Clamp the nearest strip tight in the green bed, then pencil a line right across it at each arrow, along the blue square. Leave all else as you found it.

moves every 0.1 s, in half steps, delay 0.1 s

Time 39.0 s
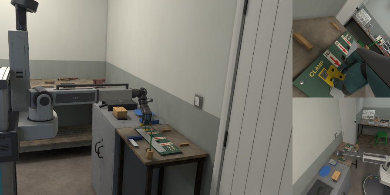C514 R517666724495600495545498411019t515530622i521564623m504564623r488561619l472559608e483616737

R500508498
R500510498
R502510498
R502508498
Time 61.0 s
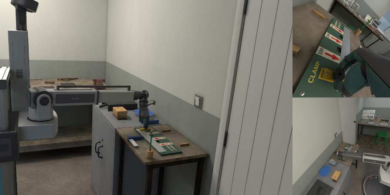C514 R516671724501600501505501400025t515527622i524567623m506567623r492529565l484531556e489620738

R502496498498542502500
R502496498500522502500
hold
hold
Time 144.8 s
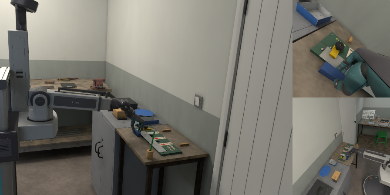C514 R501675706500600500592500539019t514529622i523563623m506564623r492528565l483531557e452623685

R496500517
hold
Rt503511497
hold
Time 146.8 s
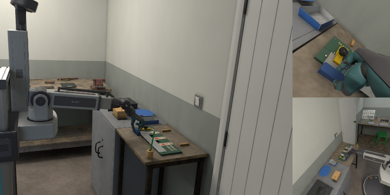C514 R501675712500600500592500538020t515527622i524561623m507562622r492528565l483531557e454623690

R500500500t502514496m499499500
R496500498
R500500502
R507500505t502513495
Rt502512496
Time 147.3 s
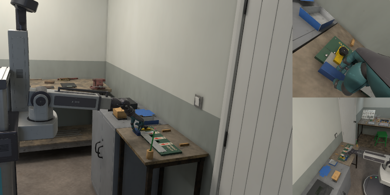C514 R500675712500600500592500538020t515528622i524563623m506564623r492528565l483531557e453623690

hold
hold
R506500501t501507499i500499500m500499500r500500499
Rt500501500i500501500m500501500r500500499
Rt500499500r499500500
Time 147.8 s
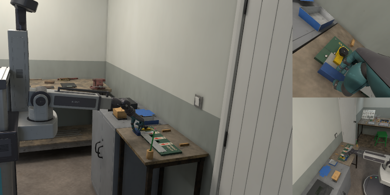C514 R501675712500600500592500538021t515526623i524561623m506562622r492528565l483531557e454623690

R504498502r499500500
R504482502t500501499i500502500m500502500r500500499
R504466500502502500500t500503499i500501500m500501500r500500499
R505458487502508500500t500499499i500504500m500504500r501500500l500500501
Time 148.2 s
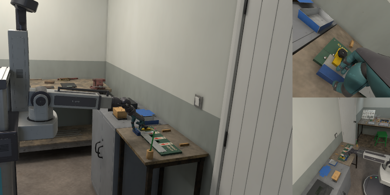C514 R502673713500600500592500538024t515524622i524563623m506564622r492528565l483531557e454622690

R507460467504518500500i500507500m500505500r500500504l500500502
R512472435510534497500t500499500r499502509l499500509
R513482406514550495500t500501500r499502508l500500506
R513486392514558495500r499502508l500501509
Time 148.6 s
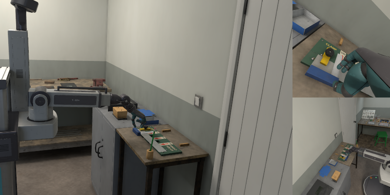C514 R503665703502600505598497521031t515523622i524570623m506569622r492529571l483531562e453616686

R515488390514560495500m501501500r500501503l500500505
R517490388514560495500r500501503l500500502
R515490386514562495500l500501502
R513488386513562493500t500501500l500501502
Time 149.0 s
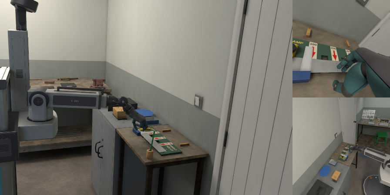C514 R506663680510598514597493477030t515524622i524570623m507570623r491531577l482531567e449615673

R511488386513562493500l500501503
R509488385514562495500
R505490387514560495500
R500490383514562495500
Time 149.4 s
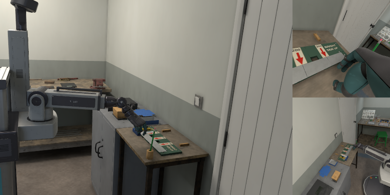C514 R508660657522596518577494437030t515525622i524570623m507570623r491531578l482532569e449614662

R499490386512558495500
R503490387510552495500
R507492393508540497500
R514494398504526500500
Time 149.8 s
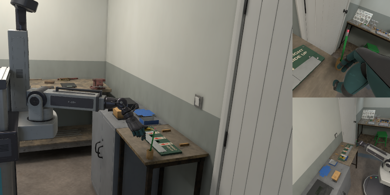C514 R508657633532593517548499412030t515525622i524570623m507570623r491531578l482532569e450613650

R519498406502514500500
R519500426
R515500452
R508500477
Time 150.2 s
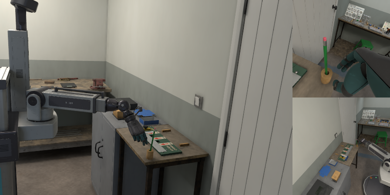C514 R511657615534593516540501408030t515525622i524570623m507570623r491531578l482532569e455612637

R503500492
hold
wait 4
R502502504
hold
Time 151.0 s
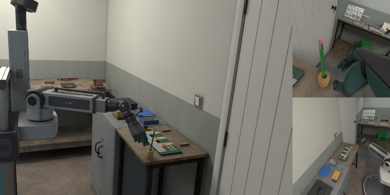C514 R512657613534593515540501408030t515525622i524570623m507570623r491531578l482532569e456612634

hold
R500500500
hold
R510502503498500504500t500503500i500497500m500497500
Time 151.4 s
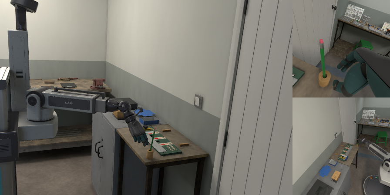C514 R512657613534593515540501408030t515525622i524570623m507570623r491531578l482532569e456612635

R527506511493500513500i500498500m500499500
R542510518490500519500t501511497i499494499m499495499r500499497l500500499
R551514523488500521500t500501500i500499500m500499500r500500499l500500501
R548516521490500517500t501506498i500496499m500497499r500500499l500500501
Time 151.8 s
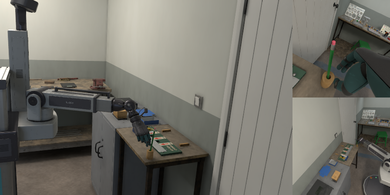C514 R517658616525596511539500408020t515532621i523566623m506567622r491531577l482532569e464611637

R538514516493500511500t500496502i501502501m500501501r500500501
R523510510i500501500
Rm500501501l500501501
hold
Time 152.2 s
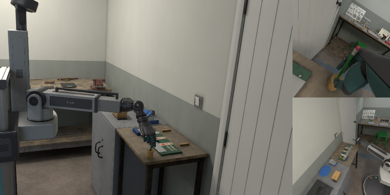C514 R524661618518598506539499408022t515529622i524567623m506567623r491531578l482532570e475613642

Rt500502500i500498500m500498500
Rt500506500i500497500m500495500
Ri500497500m500495500
Rt500505500i500496500m500495500
